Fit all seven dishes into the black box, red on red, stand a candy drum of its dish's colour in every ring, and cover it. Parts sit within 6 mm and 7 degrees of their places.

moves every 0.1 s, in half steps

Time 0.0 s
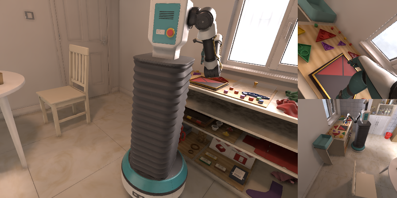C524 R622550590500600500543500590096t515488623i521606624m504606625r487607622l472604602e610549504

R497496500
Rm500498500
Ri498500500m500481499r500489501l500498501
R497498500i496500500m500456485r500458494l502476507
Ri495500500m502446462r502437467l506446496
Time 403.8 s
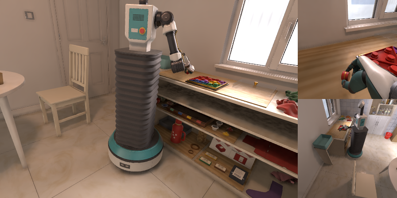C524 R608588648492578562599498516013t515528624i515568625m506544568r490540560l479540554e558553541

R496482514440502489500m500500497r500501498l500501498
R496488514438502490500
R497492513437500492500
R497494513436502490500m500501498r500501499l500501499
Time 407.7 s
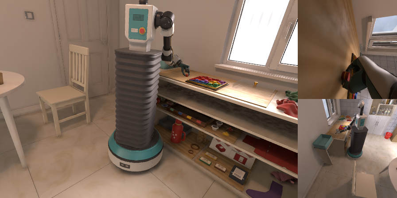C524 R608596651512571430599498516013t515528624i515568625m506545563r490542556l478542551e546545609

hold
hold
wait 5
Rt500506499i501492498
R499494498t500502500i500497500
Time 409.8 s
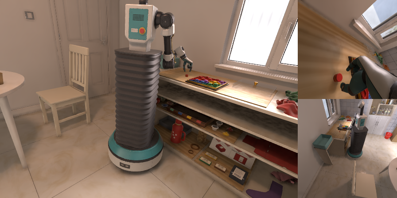C524 R608584650504599486599498517025t515519624i515575625m506543574r490540565l478539559e547556584

R498510494535500505500
R499512496522500502500
R499512498511500501500
R499508498504500502500
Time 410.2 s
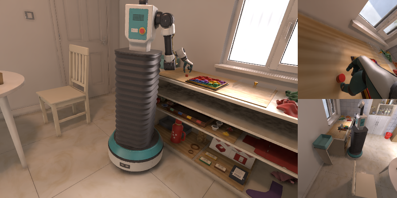C524 R608587649502600500599498517025t515519624i515575625m506543574r490540566l478539560e549558575

hold
hold
hold
R500508500
R500520500
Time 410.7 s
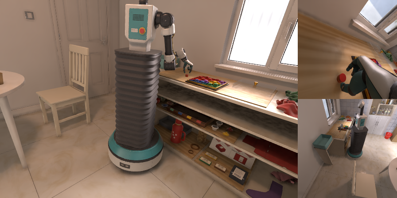C524 R608588649501600500599498517025t515519624i515575625m506543574r490540566l478539560e549558574

R499526498
R497524500
R497516500
R497510500
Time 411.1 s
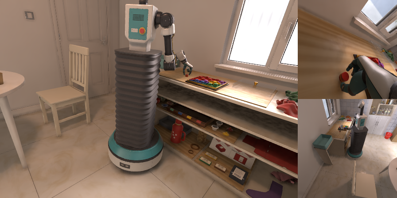C524 R608593649502600500599498517025t515519624i515575625m506543574r490540566l478539560e548558573

hold
hold
hold
Rt500505500i500495500
hold
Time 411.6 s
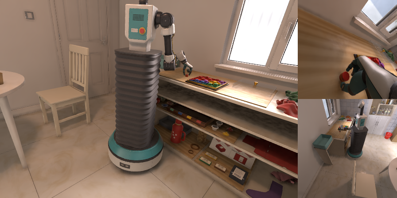C524 R608593649501600500599498517021t515522624i515572625m506543574r490540566l478539560e548558573

Rt500505500i500495500
Rt500504500i500495500
Rt500504500i500495500
Rt500504500i500495500
Rt500502499i500497499
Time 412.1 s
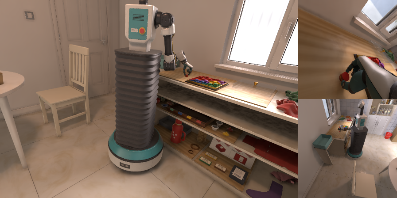C524 R608593649501600500599498517015t515526625i515568626m506543574r490540566l478539560e548558573

Rt501506498i501493498m500500497r500501498l501500498
R500494500r500500497
R499476498t501508499i501493499m500500497r500500497l501500497
R499456496m500500497r500500497
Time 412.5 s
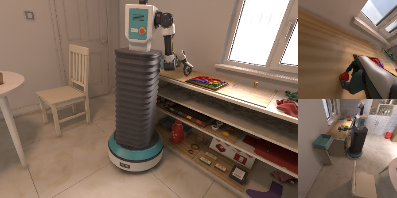C524 R608591649501600500599499517014t515526624i515567626m507543571r490540563l479539557e548558573

R504438473502506499500m500500497r500500497l501500497
R515436445499512498500m500500497r500500497
R524452409499520498500
R531474382500526500500i501492498m500500497r500501498l500501498
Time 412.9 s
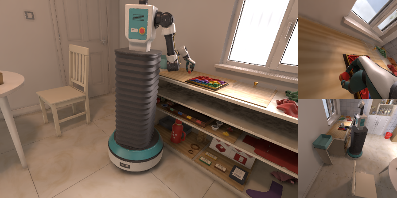C524 R611581640502600500600498510014t515526624i515567626m507543568r490540560l479539554e554557566

R533490368500528500500
R534496370498528501500
R528504388498524501500t500507498i501493498m500501498r500501499l500501499
R522510413500520500500
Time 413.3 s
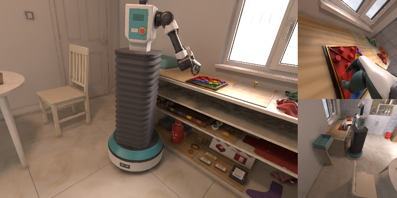C524 R618581613502600500599498490014t515526624i515567625m507544565r490541558l479541553e571547540

R513518446499514498500
R507520474
R501518494
R500510500
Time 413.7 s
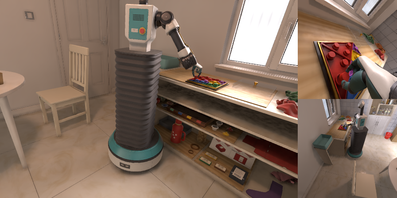C524 R620585608502600500599498485014t515526624i515567625m507545564r490542558l479541552e575541533

hold
R498498501500500500500
hold
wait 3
R499498506
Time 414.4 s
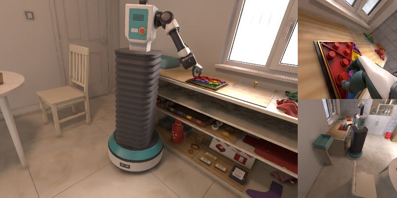C524 R620586607502600500599498485014t515526624i515567625m507545564r490542558l479541552e574541533

hold
hold
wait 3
R497498503
hold
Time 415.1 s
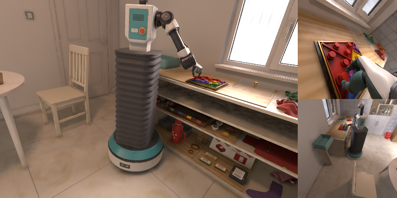C524 R620586608502600500599498485014t515526624i515567625m507545564r490542558l479541552e574542533

hold
R495500504
R494504505
R494508505
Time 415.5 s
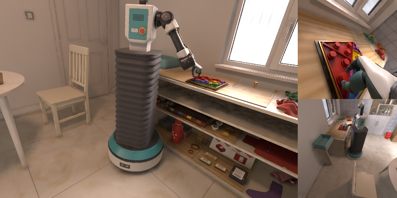C524 R619586608502600500599498485014t515526624i515567625m507545564r490542558l479541552e573543534

R497512503
R498512501
R498510501
R498508501t501506499i500494499m500500501r499501500
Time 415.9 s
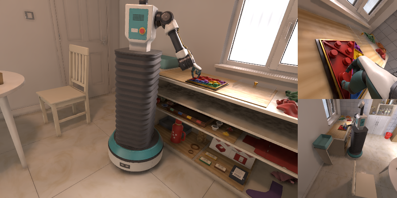C524 R619589608502600500599498485014t514526624i515566625m507545564r490542558l479541552e571545534

Rt501504499i500496499m500500502l500500501
R498500501r500500502
Rm500500502l500499502
Rm500500502
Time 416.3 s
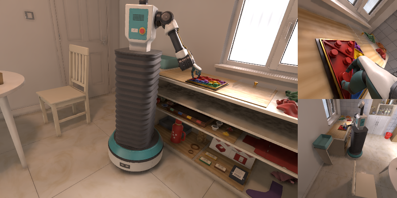C524 R619590608502600500599498485015t515526624i515567625m507544566r490542559l478541554e570545534

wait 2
Rt500502500i500498500
R498494501t500499500i500499500m500500499
Rt500498500i500502500
R498492501t500496500i500504500
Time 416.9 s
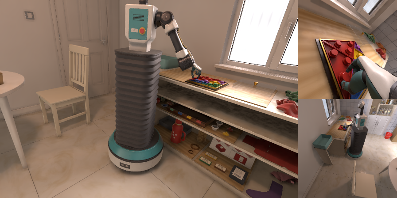C524 R619589608502600500599498485017t515524624i515568625m507544566r490542560l478540554e570545534

R497490503t500495500i500507500m500500502r500499502l500500501
R497484503i500505500m500499505r500500502l500500502
R498476501m499500506r500500503l500500503
R498468501m499500505r500500503
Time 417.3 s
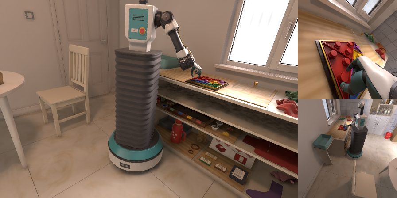C524 R619587608502600500599498485024t515520624i515574625m507543571r490541562l478540556e572544534

R498470501
R498476504r500500502l501500501
R500484503m500500501
Rr500499501
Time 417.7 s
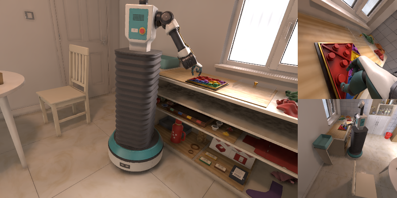C524 R619582608502600500599498485025t515519624i515575625m506544573r490541565l479540558e575541533

Rr500499501l500499501
hold
Rr500500501
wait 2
Rt500499500i500501500m500500501
Rt500493501i501509501m500501509
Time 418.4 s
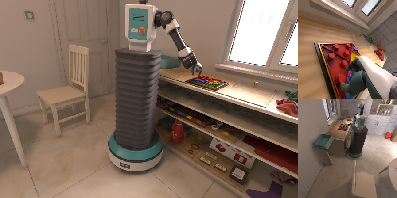C524 R619582608502600500599498485026t515519624i515576626m506543575r490540566l478539559e576541533

Rt500482502i504518502m499514535
Rt501476500i506522500m498537547
Rt501477497i506521497m501557537
Ri505513497m501543515
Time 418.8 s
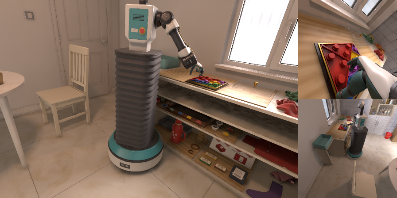C524 R619582608502600500599498485079t515495625i521599626m505579623r490540566l478539559e576541533

Rm502525501
Rm501511500
Rm500507500
Rm500503500
hold
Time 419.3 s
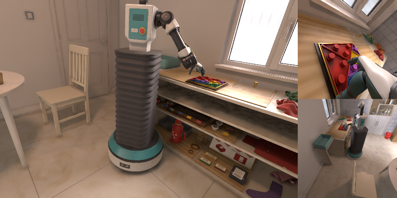C524 R619582608502600500599498485096t515488623i524606624m506606625r490540566l478539559e576541533

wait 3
R501478507500498500500t500506502i500495501m500496500
R507460518500494500500t500518502i500485501m500488500
R519444543500484500500i500486501m500488500
R535446569500474500500i500489500m500488500
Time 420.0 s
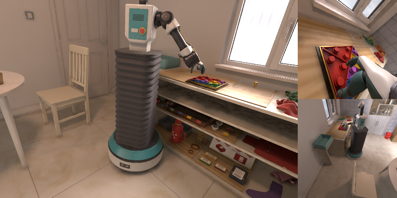C524 R621576612502600500599498490076t515503625i523592626m506596625r490540566l478539559e581538535

R556454591500460500500t500510499i500489500m500488500
R571468602500450500500t500512500i500489500m500488500
R588482596500442500500t500505500i500490500m500488500
R596490582500436500500t500504500i500495500m500495500
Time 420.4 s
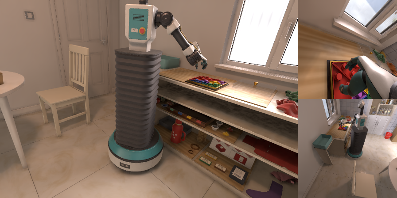C524 R634570630501600500598499520051t515514625i523579626m506581625r490540566l478539559e588536547

R606496556502432499500t500503500i500497500m500495500
R608496529502432499500
R611498498502434499500i500497500r500500499
R610496473502438499500t500499500i500499500r499500500
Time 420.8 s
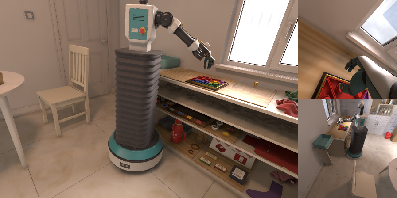C524 R655570637501600500579500561044t515517625i523576626m506576625r490540566l478539559e599523548

R600496455502446499500t499500500r499500500
R585494447502454499500i500501500r500500501
R574496443502460499500t500501500
R569496439502464499500
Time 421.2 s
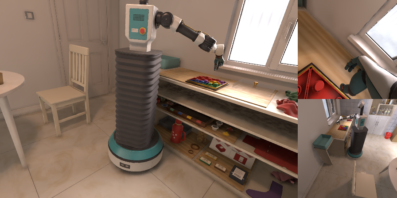C524 R671570629501600500558499582044t515517625i523576626m506576625r490540566l478539559e607509546

R560496441502468499500
R542496453502476499500
R526496466502482499500
R509496480500490500500
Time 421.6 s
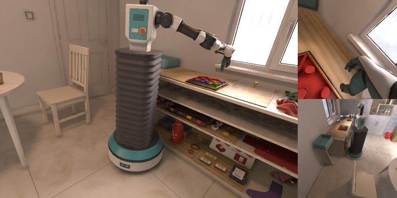C524 R683570618501600502540498592044t515517625i523576626m506576625r490540567l478539559e608506550

R501496489
R497496497500498500500
R497496497
hold
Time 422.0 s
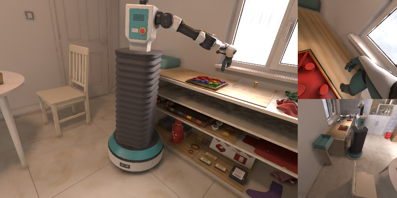C524 R684570617501600502538498592044t515517625i523576626m506576625r490540567l478539559e608507551

hold
hold
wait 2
R493494498
hold
